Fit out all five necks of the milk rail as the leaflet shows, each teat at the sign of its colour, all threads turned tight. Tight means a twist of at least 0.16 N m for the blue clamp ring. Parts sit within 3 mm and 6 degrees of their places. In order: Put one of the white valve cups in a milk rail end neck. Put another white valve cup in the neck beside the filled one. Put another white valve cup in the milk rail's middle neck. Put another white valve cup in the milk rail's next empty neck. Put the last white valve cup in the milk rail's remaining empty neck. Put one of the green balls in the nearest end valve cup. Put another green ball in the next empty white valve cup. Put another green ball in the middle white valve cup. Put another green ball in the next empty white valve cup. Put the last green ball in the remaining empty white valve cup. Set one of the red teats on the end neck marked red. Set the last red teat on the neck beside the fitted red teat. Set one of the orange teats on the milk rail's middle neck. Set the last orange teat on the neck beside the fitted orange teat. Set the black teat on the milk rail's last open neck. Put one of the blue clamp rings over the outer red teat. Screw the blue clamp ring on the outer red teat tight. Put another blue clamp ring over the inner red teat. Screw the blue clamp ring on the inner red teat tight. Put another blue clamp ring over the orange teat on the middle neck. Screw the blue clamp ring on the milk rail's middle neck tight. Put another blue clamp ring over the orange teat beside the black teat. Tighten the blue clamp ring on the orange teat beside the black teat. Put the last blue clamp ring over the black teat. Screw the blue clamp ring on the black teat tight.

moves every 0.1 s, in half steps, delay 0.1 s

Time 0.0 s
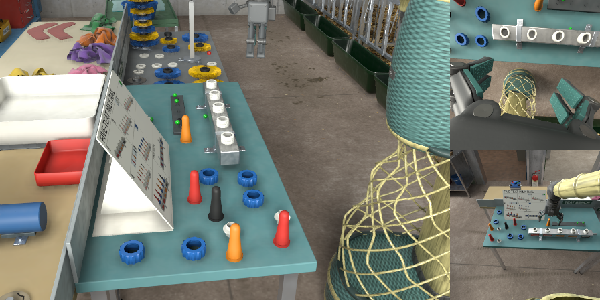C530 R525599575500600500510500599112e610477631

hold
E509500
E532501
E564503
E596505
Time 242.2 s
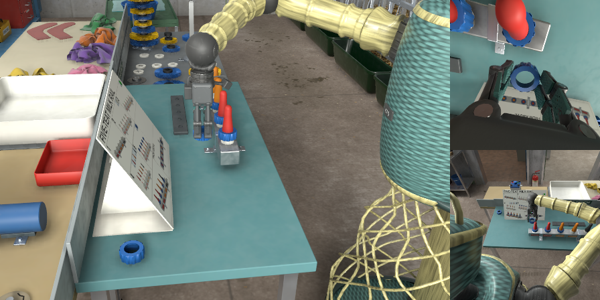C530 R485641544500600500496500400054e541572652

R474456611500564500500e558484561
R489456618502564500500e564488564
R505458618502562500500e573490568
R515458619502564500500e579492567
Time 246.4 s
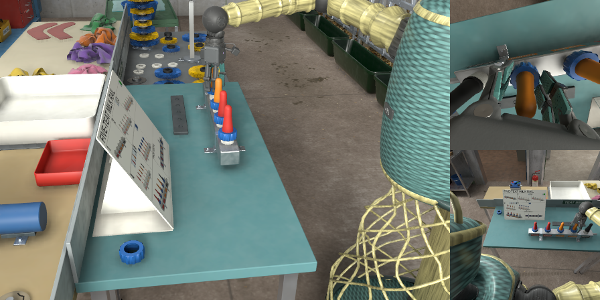C530 R494649632500600499452499412054e598583693

R500502500502600500500
R500502500502600498500e496504498
R500502500502600498500
R500502500502600498500
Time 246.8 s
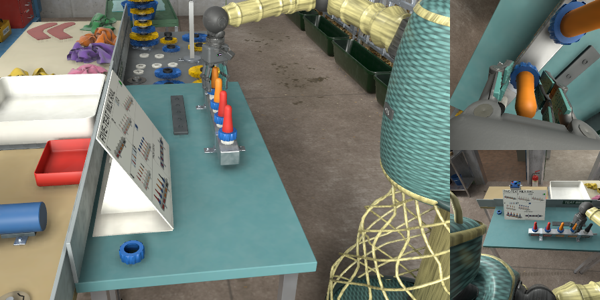C530 R494649632499600499405499468054e598583693

R500502500502600498500
R500502500502600498500e496500498
R500502500500600498500
R500502500500600498500
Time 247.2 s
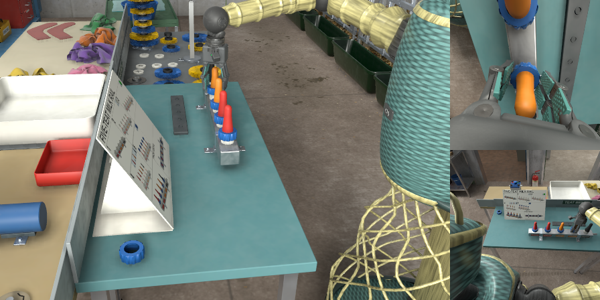C530 R494649632499600500414499551054e598582693

R500502500500600498500e496498498
R500502500500600498500
R500502500500598498500e498506500
R500502500500598498500
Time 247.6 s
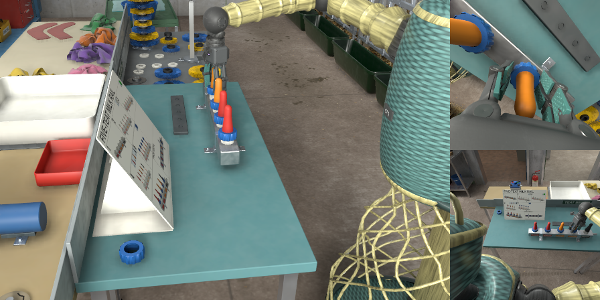C530 R495649632500600500464499593054e597583693

R500502500500598500500
R500502500500600500500
R500502500500600500500
R500502500500600500500e500502500
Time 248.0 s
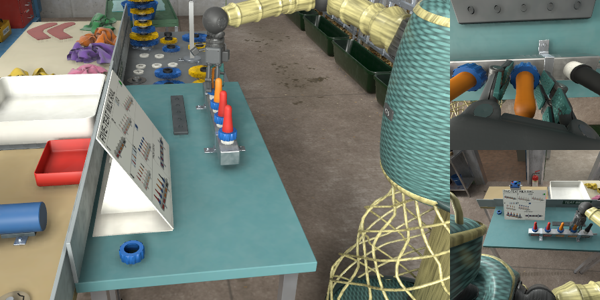C530 R494649632500600500538500592054e597582693

R500502500500600500500
R500500500500598500500
R500500500500598500500e500500500
R500500500500600500500
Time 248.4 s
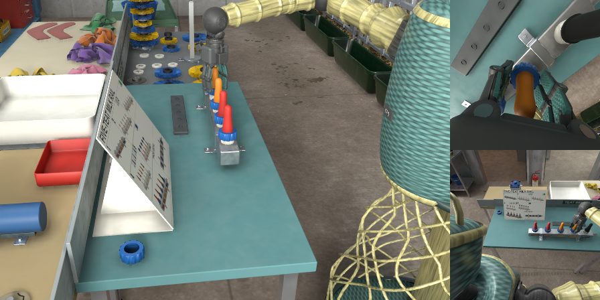C530 R494649632500600500591500541054e597582693

R500500500500600500500
R500500500500598500500e500502500
R500500500500590500510
R500500500500556500500
